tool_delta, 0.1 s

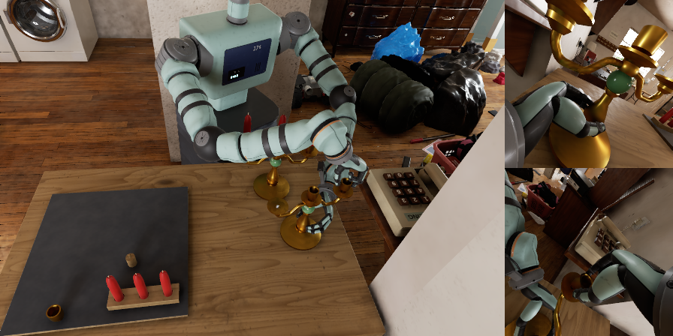R 291 601 562, 2 100 -1, 100 -2 -1, 18, tips 14 17 105, 12 58 106, 5 38 58. L 204 739 532, -84 26 -47, -48 -1 87, 32, tips 14 -15 104, 18 -59 105, 4 -60 105. Base. Camera 790, 5 71 71, 100 -7 0

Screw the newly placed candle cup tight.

R500500500500500500502t490500500i508500500m500500499 L500500500500500500485t501480495i499512497m500507498 B500500500
